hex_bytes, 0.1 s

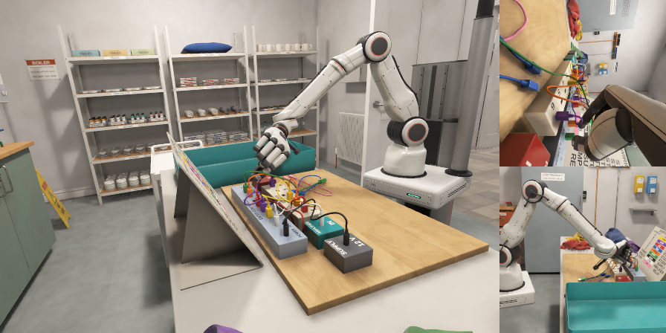R 4 282 835, -70 60 -38, 30 -24 -92, 7, tips 22 46 177, 22 86 178, 9 62 106, -14 57 94, -30 55 84. Base. Camera 388, -2 29 96, 100 6 0

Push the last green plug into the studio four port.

7FD7FD79E800800800F33800800800800800800800800800800800800800800800800800800
